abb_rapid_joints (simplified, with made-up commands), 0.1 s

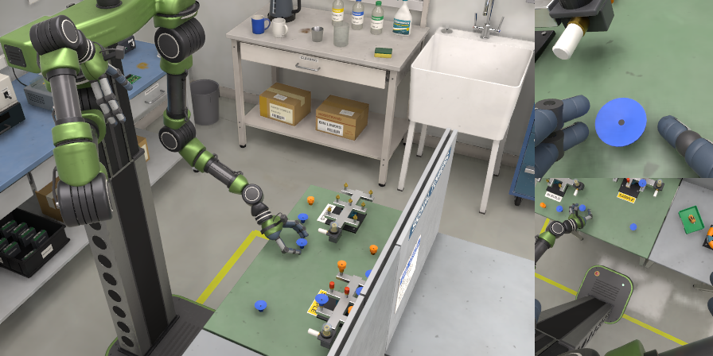R joints 47 81 143 -27 95 -6, 234 -232 1605, 32 22 -92, 47 -88 -5, 126, tips 0 -75 146, 12 74 147, -12 74 147. L joints -2 -16 84 52 -28 36, 499 205 873, 77 28 -57, 15 -95 -26, 53, tips 0 35 145, 12 -34 146, -12 -35 146. Torso joints 812. Base. Camera 1125 -1133 2285, -39 70 -61, 88 47 -3
T_ROB_R: MoveAbsJ [47.2,81.3,142.8,-27.5,94.7,-6.0], v10, fine, tool0;
T_ROB_R: g_MoveTo 126.1;
T_ROB_R: Set_thumb [0.0,-74.8,145.6];
T_ROB_R: Set_index [11.5,73.6,146.7];
T_ROB_R: Set_middle [-11.5,73.6,146.7];
T_ROB_L: MoveAbsJ [-2.3,-16.2,83.9,52.3,-28.1,35.9], v10, fine, tool0;
T_ROB_L: g_MoveTo 52.7;
T_ROB_L: Set_thumb [0.0,35.3,145.2];
T_ROB_L: Set_index [11.5,-34.4,146.2];
T_ROB_L: Set_middle [-11.5,-34.6,146.3];
Set_torso [812.1];
Set_base [0.0,0.0,0.0];

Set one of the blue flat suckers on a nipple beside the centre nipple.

T_ROB_L: g_MoveTo 44.1;
T_ROB_L: Set_thumb [0.0,30.3,145.2];
T_ROB_L: Set_index [11.5,-30.4,146.2];
T_ROB_L: Set_middle [-11.5,-29.6,146.2];
Set_base [-0.1,0.0,0.0];
